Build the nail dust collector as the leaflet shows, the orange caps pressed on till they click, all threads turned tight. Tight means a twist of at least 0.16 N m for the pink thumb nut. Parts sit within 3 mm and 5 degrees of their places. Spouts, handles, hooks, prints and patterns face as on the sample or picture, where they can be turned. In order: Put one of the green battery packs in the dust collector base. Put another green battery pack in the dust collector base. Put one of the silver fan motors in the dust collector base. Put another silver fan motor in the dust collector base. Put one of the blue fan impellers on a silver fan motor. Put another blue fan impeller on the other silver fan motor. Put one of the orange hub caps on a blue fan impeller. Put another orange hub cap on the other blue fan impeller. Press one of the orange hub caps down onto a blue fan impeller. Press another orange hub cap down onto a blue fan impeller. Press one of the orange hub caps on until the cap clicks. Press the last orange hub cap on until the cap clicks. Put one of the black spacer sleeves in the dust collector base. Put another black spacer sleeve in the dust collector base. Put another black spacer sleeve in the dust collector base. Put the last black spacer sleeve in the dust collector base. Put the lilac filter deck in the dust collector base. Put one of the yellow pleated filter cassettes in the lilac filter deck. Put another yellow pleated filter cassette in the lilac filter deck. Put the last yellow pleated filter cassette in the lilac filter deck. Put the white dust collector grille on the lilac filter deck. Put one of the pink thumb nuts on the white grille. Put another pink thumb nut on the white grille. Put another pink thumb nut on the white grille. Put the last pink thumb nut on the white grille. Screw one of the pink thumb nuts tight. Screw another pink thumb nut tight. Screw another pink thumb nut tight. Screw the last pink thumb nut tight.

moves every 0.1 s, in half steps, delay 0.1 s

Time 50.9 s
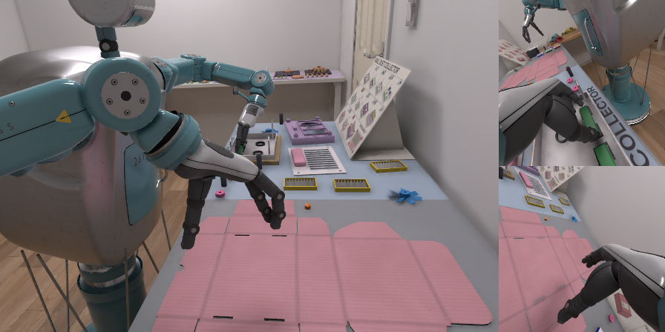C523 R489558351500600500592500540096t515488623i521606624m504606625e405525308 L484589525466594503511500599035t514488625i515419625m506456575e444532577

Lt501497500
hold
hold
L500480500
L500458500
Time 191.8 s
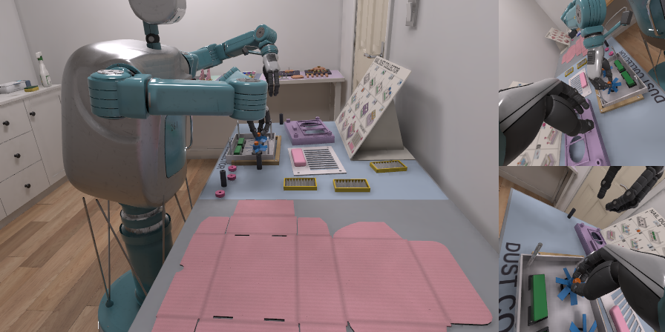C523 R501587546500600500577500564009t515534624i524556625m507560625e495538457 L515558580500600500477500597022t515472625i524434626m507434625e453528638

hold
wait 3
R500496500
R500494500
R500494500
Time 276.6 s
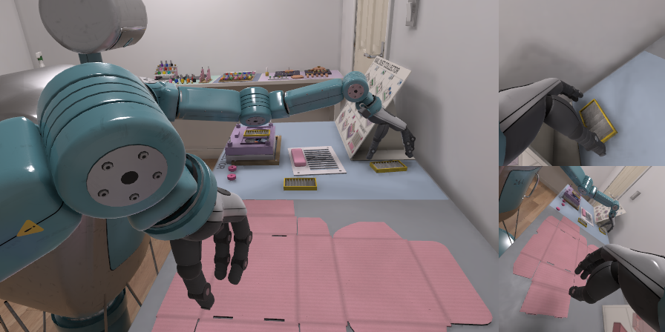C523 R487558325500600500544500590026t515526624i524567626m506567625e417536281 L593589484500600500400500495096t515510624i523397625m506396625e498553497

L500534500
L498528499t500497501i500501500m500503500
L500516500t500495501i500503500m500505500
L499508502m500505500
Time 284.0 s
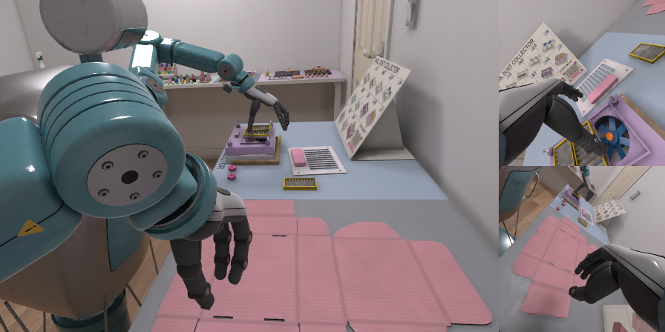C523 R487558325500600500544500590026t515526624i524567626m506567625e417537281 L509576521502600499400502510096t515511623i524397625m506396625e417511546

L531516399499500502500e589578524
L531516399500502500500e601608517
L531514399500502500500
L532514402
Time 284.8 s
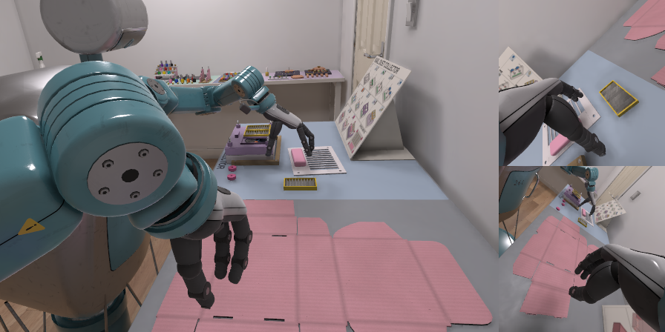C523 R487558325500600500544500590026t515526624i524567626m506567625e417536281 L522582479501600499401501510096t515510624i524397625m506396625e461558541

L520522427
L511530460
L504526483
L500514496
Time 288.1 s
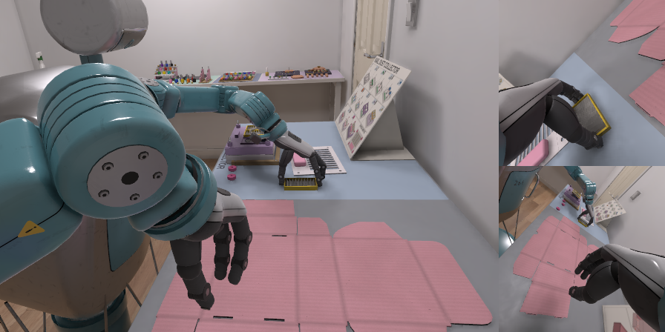C523 R487558325500600500544500590026t515526624i524567626m506567625e417537281 L527596463501600500401501510083t516501625i524402626m506404625e474553534

L499444502
L495418508
L488410523
L474428552
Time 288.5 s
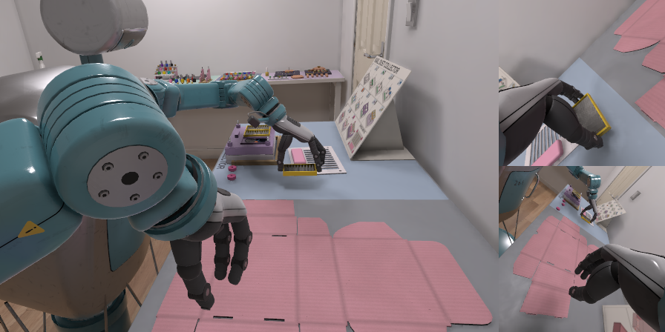C523 R487558325500600500544500590026t515526624i524567626m506567625e417537281 L526583464501600500401501510083t516501625i524402626m506404625e475549534

L461454580t498491501
L453472596
L452478598
L451480597
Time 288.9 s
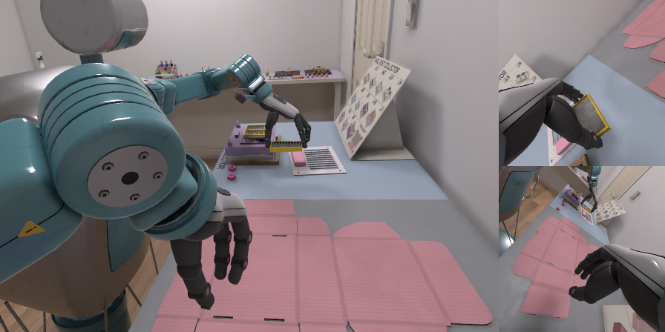C523 R487558325500600500544500590026t515526624i524567626m506567625e417537281 L517574481501600499401501510083t514501625i524402626m506404625e460542545

L451482597
L451482599
L451480599e371472501
L452480598500498500500
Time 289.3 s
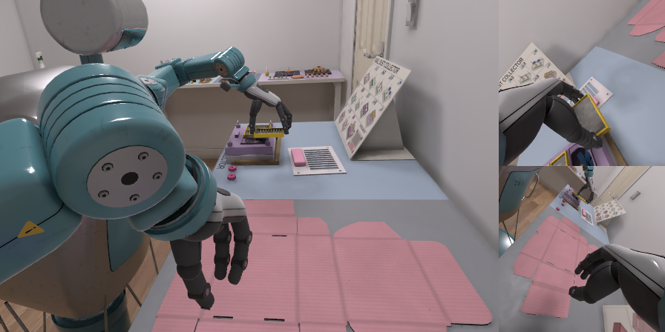C523 R487558325500600500544500590026t515526624i524567626m506567625e417537281 L507570502501600500401501511083t514501625i524402626m506404625e431533552

L454488594t501491501
L466522568
L481554538
L493560515
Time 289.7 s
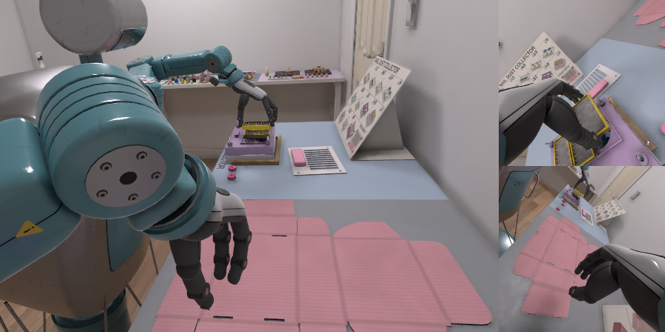C523 R487558325500600500544500590026t515526624i524567626m506567625e417537281 L499571518501600499400501510083t515501625i524402626m506404625e408530549

L498544503
L500524500
hold
hold
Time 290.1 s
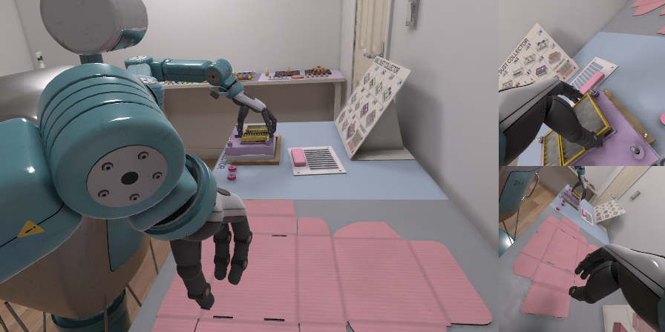C523 R487558325500600500544500590026t515526624i524567626m506567625e417537281 L498579519501600499400501510083t515501625i524402626m506404625e406529548

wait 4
L498502499503500499500
L497506501
L497508501503500499500
L497508501
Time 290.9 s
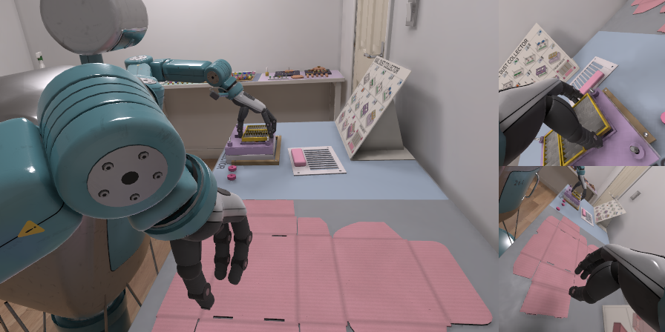C523 R487558325500600500544500590026t515526624i524567626m506567625e417537281 L498580519501600501400501510083t515501625i524402626m506404625e406529548

L498510499
L500508500
L500504500
hold
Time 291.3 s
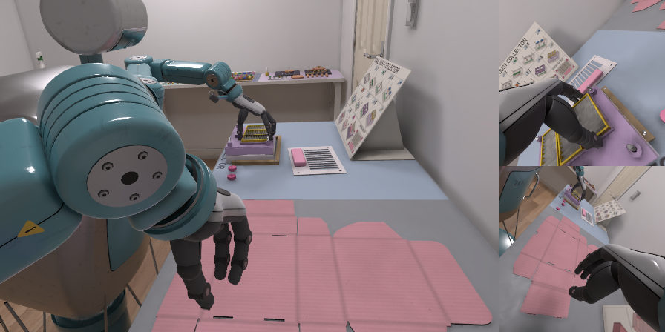C523 R487558325500600500544500590026t515526624i524567626m506567625e417537281 L498581519501600501400501510083t515501625i524402626m506404625e406528548

hold
L500504500t500496500m500504500
Lt501500500i500501500m500501500
L500504500t500501500i500499500m500499500
Lt500501501i500498500m500498500
Lt500501500i500497499m500497500
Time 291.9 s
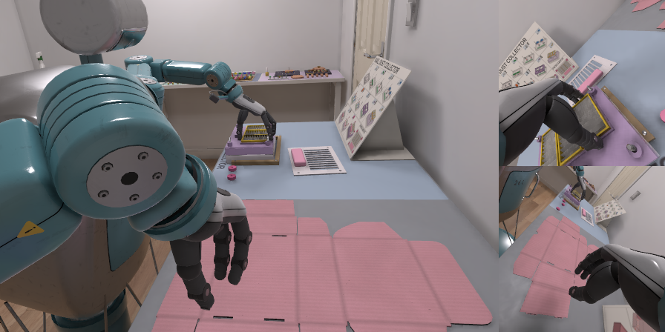C523 R487558325500600500544500590026t515526624i524567626m506567625e417537281 L498581519501600501400501510086t515503624i524401626m506403625e406528548

Lt500501500m500497500
Lt500501500
Li500497499
Li500496499
L502488501e502508501
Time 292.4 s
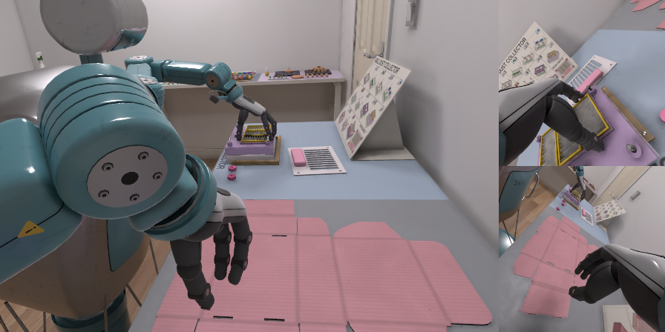C523 R487558325500600500544500590026t515526624i524567626m506567625e417537281 L498582519501600501400501510090t515506625i524401626m506400625e406528548

L506466499i500496499
L527452491t500501500i500499500m500498500
L556456479499496502500t500502500
L581470469499494502500t500495500i500504500m500507500
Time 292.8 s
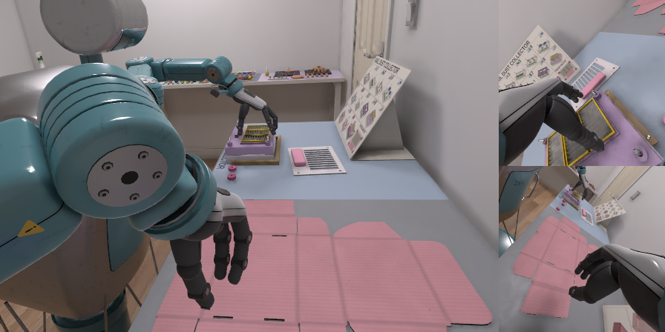C523 R487558325500600500544500590026t515526624i524567626m506567625e417537281 L500576519501600502400501510093t515506625i524397625m506399625e408530549

L594484465499494502500t500489500i500509500m500512500
L594492465498494499500i500511499m500512500
L588496466498494499500t500491499i500511499m500512500
L575496472500494500500t500490499i500512500m500512500
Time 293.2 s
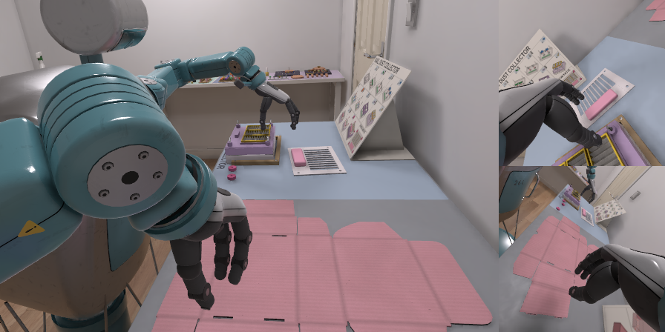C523 R487558325500600500544500590026t515526624i524567626m506567625e417537281 L518571512500600500400500506074t515497625i523407625m506409625e433534551

L556498479500496500500t500489500i500512500m500505500
L532500487t500495500i500506500m500505500
L512498496t500496500i500504500
Lt500499500i500501500m500502500
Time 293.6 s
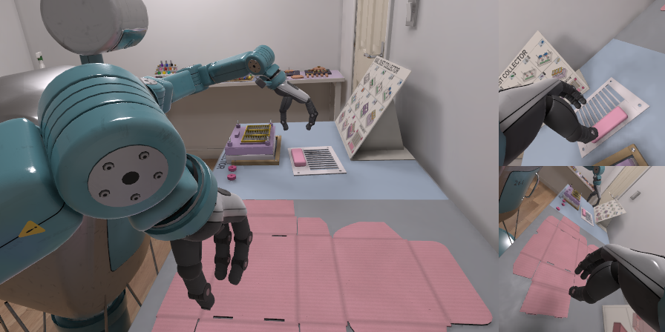C523 R487558325500600500544500590026t515526624i524567626m506567625e417537281 L530571507499600500400499503051t515486624i523421625m506419625e448538549

L500500500t500495500i500504500m500503500
Lt501500500i501500500m500501500
Lt500496500i500502500m500503500
Lt500501500i500499500m500499500
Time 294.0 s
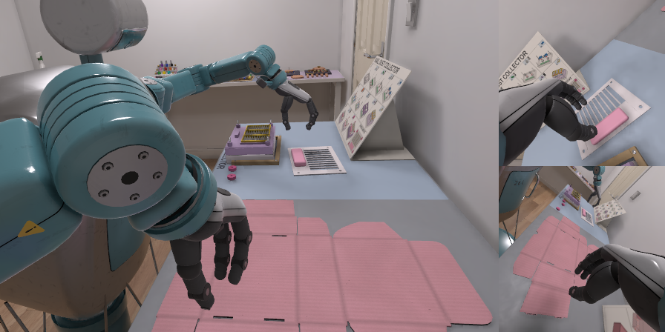C523 R487558325500600500544500590026t515526624i524567626m506567625e417537281 L531571507500600500400500503044t515483624i524423625m506424625e448539549

L499500502
L501500503
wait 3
L500502500
R500502500e498494499
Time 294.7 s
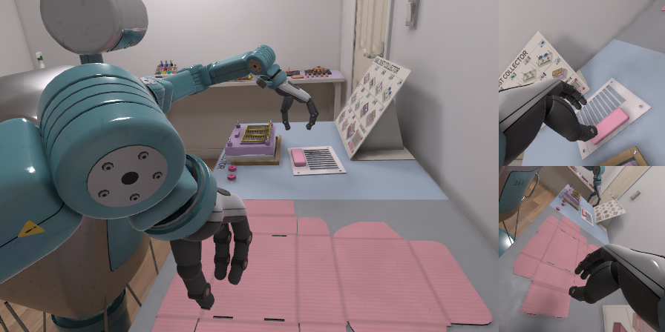C523 R487558325500600500544500590026t515526624i524567626m506567625e417537281 L531571507500600500400500503047t515484624i524422625m506422625e448538549

Re494488501 Le496488500
Re493484500 L500500500500498500500
Re493480500 L500502500e496482500
Re492478502 Le496480500
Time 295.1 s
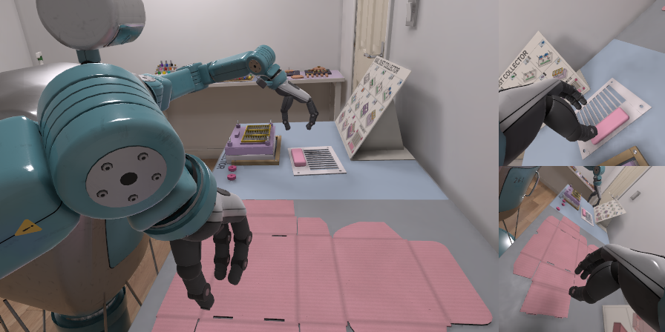C523 R487558325500600500544500590026t515526624i524567626m506567625e416535281 L531571507500600500400500502047t515484624i524422625m506422625e448537549

Re492474502 L500502500e494476498
R500502500e492472502 Le494474498
Re490468501 Le494470498
Re492466502 Le494468498
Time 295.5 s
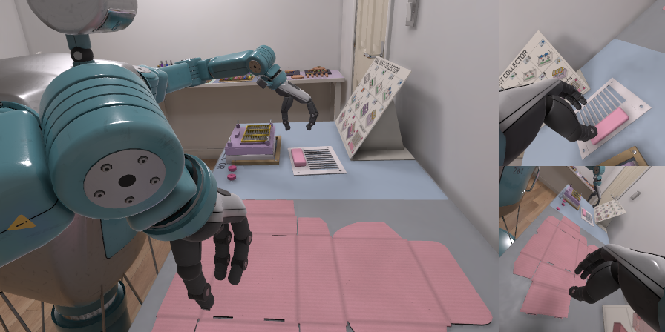C523 R487558325500600500544500590026t515526624i524567626m506567625e414529281 L531571507500600500400500502047t515484624i524422625m506422625e447532549

Re492464502 Le494466498
R500502500e492462502 Le497466498
Re492462502 Le497468498
Re493466503 Le497470498
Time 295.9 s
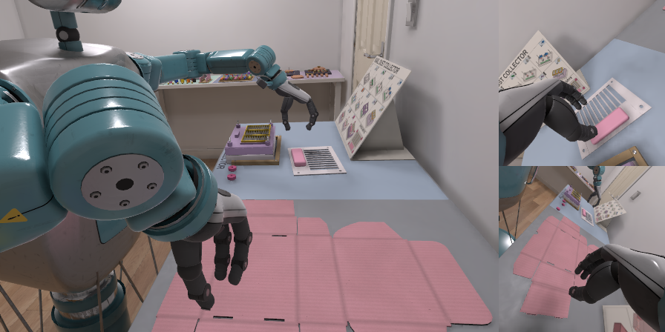C523 R487559325500600500544500590026t515526624i524567626m506567625e412522282 L531571507500600500400500502047t515484624i524422625m506422625e446525548

Re496470502 Le498472496
Re496470502 Le498472496
Re496468502 Le498472496
Re498468503 Le499472494
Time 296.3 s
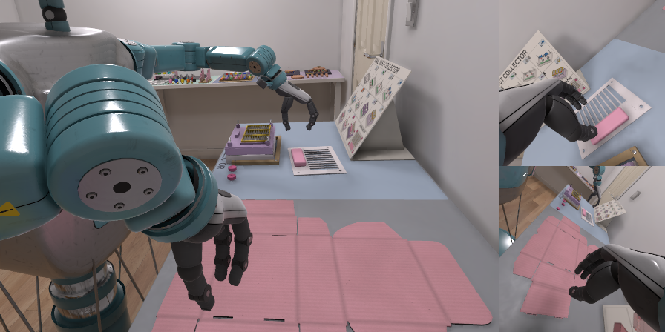C523 R487559325500600500544500590026t515526624i524567626m506567625e411515282 L531571507500600500400500502047t515484624i524422625m506422625e445518547

R500498500e498466503 Le499470494
Re498466503 L500498500e499468494
Re500466504 Le502470494
Re501472503 Le502474494
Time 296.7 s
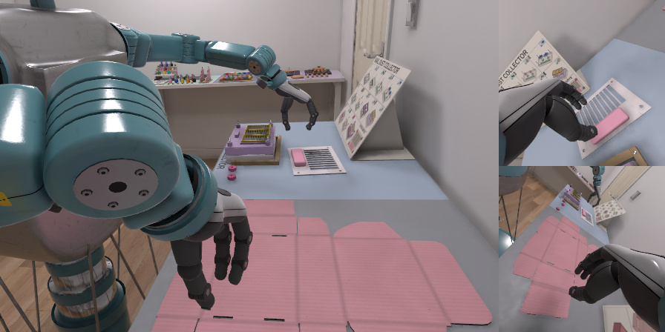C523 R487558325500600500544500590026t515526624i524567626m506567625e411508283 L531571507500600500400500502047t515484624i524422625m506422625e445512546

Re501478503 Le500480496
Re499484502 L500498500e499486497
Re499488502 Le499490497
R500496500
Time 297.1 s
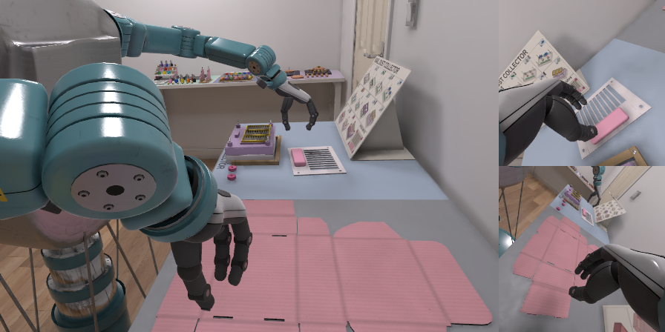C523 R487559325500600500544500590026t515526624i524567626m506567625e411503284 L531571507500600500400500502047t515484624i524422625m506422625e445508545

hold
R500498500
hold
hold
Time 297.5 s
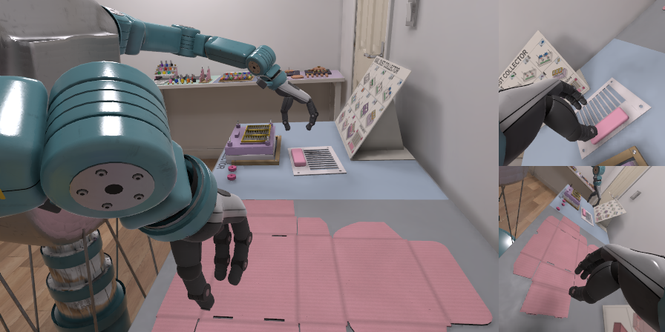C523 R487559325500600500544500590026t515526624i524567626m506567625e411502284 L531571507500600500400500502047t515484624i524422625m506422625e445507545

hold
hold
L498520499
L498544499
L499560497
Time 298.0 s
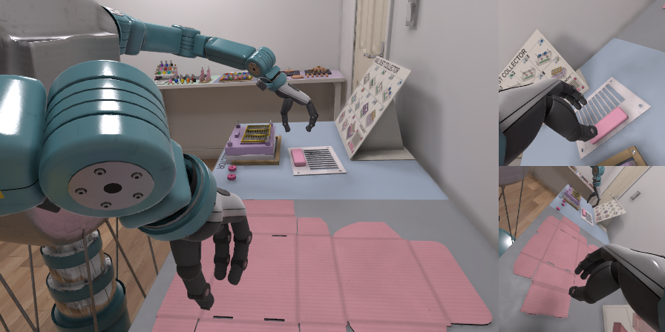C523 R487558325500600500544500590026t515526624i524567626m506567625e411502284 L531574507500600500400500502047t515484624i524422625m506422625e446508545

L500564500
L498554499
L498538499
L500520500
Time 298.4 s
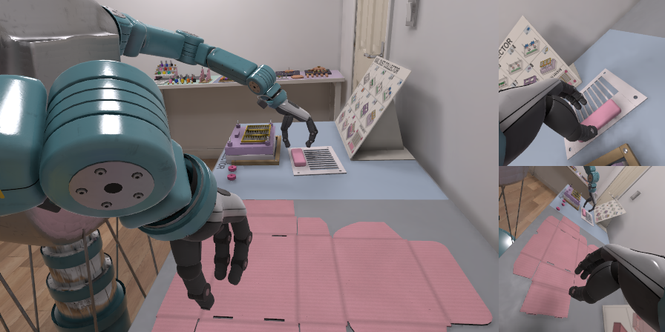C523 R487558325500600500544500590026t515526624i524567626m506567625e411502284 L531586507500600500400500502047t515484624i524422625m506422625e447512543

hold
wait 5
L501498498
hold
hold
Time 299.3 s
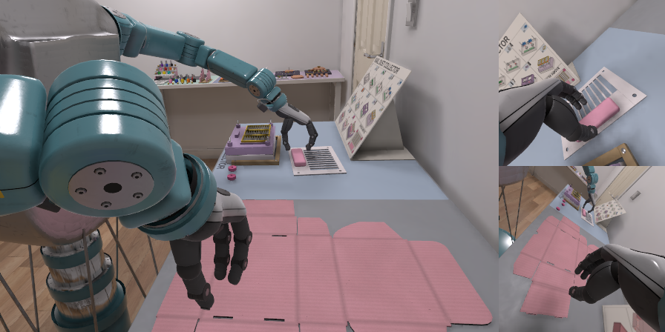C523 R487558325500600500544500590026t515526624i524567626m506567625e411502284 L531587507500600500400500502047t515484624i524422625m506422625e448513543

hold
L501516503
L502534504
L501538503e508510491
L500532500t500497500i500502500m500503500
